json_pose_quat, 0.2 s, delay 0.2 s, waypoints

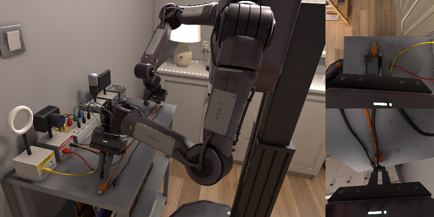R 399 -339 35, 0 -64 -77, 99 -10 9, 11. L 428 243 31, 4 42 -90, 99 -10 0, 11. Base. Camera 125 759 567, 20 -87 -45, -97 -24 5
{"right": {"position": [0.399, -0.339, 0.035], "rotation": [0.257, 0.707, 0.620, -0.223], "gripper": 0.011}, "left": {"position": [0.428, 0.243, 0.031], "rotation": [0.147, -0.725, -0.653, -0.161], "gripper": 0.011}, "base": [0.000, 0.000, 0.000]}

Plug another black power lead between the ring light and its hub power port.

{"right": {"position": [0.372, -0.316, 0.054], "rotation": [0.207, 0.836, 0.503, -0.074], "gripper": 0.000}, "left": {"position": [0.374, 0.239, 0.043], "rotation": [0.126, -0.794, -0.567, -0.178], "gripper": 0.000}}
